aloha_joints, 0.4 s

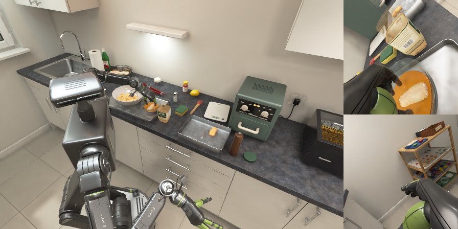R joints 9 60 -20 128 -8 -89 152, 487 -419 110, 90 -4 -43, -4 -100 0, 96, tips 15 -12 123, 21 106 124, 4 106 126, -13 107 121, -27 101 104. L joints 70 108 -84 117 94 -36 -27, 357 473 55, 12 18 -98, -87 49 -2, 35, tips 15 -12 125, 15 -81 125, 6 -44 74, -10 -40 66, -21 -39 59. Torso joints 445. Base. Camera 231 -704 911, 19 75 -63, 97 -24 1
[1.219, 1.884, -1.471, 2.036, 1.648, -0.623, -0.471, 0.36, 0.015, -0.012, 0.125, 0.015, -0.081, 0.125, 0.006, -0.044, 0.074, -0.010, -0.040, 0.066, -0.021, -0.039, 0.059, 0.159, 1.050, -0.346, 2.233, -0.145, -1.556, 2.656, 1.00, 0.015, -0.012, 0.123, 0.021, 0.106, 0.124, 0.004, 0.106, 0.126, -0.013, 0.107, 0.121, -0.027, 0.101, 0.104, 0.445, 0.000, 0.000, 0.000]

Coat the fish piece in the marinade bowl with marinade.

[1.245, 1.869, -1.417, 1.968, 1.731, -0.705, -0.546, 0.36, 0.015, -0.013, 0.125, 0.015, -0.081, 0.125, 0.007, -0.043, 0.074, -0.010, -0.040, 0.066, -0.020, -0.039, 0.059, 0.158, 1.051, -0.345, 2.233, -0.144, -1.556, 2.656, 1.00, 0.015, -0.013, 0.123, 0.021, 0.106, 0.124, 0.004, 0.106, 0.125, -0.013, 0.106, 0.122, -0.028, 0.104, 0.102, 0.445, 0.000, 0.000, 0.000]
